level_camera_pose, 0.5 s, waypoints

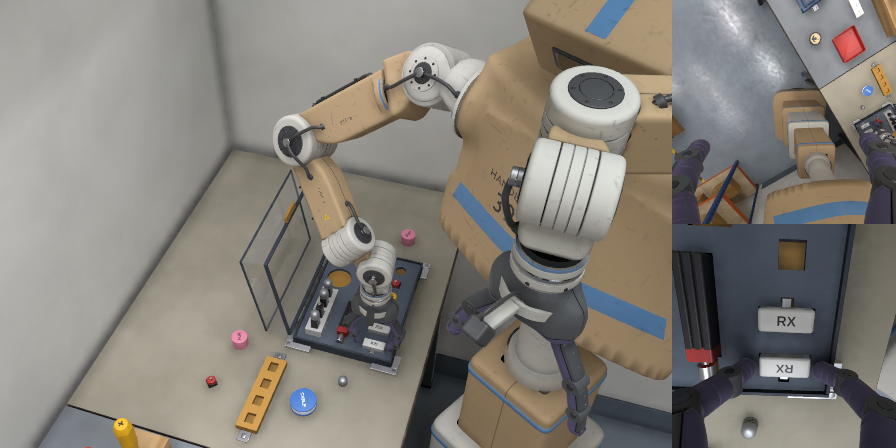R 63 1241 888, 0 100 -1, 95 0 -31, 49, tips 0 -33 146, 0 33 146. L 165 609 401, -2 100 -1, -66 0 75, 126, tips 0 75 146, 0 -74 147. Base. Camera 1275, -1 71 70, 100 1 0
R516810472500600499595500469049t500500500i500500500 L541652350498600499434500575126t500500500i500500500 B500500500

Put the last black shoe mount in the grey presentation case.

R515806471500600499595500469052t500498500
